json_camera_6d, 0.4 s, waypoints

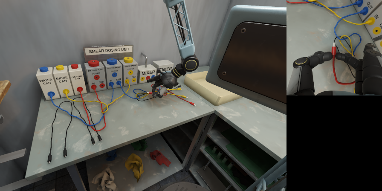R 61 -18 835, -65 57 51, 1 -66 75, 7, tips 0 -17 158, 30 103 173, 0 13 161, -30 96 175. Camera 1332, 7 -82 -56
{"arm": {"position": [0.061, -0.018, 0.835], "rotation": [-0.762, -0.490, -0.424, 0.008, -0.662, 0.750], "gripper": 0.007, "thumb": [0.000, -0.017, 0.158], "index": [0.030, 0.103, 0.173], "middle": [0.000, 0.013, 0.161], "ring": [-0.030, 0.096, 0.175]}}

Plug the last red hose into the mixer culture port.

{"arm": {"position": [0.054, -0.054, 0.883], "rotation": [-0.711, -0.695, -0.108, 0.466, -0.580, 0.669], "gripper": 0.000, "thumb": [0.000, -0.004, 0.150], "index": [0.030, 0.108, 0.170], "middle": [0.000, -0.006, 0.149], "ring": [-0.030, 0.095, 0.176]}}
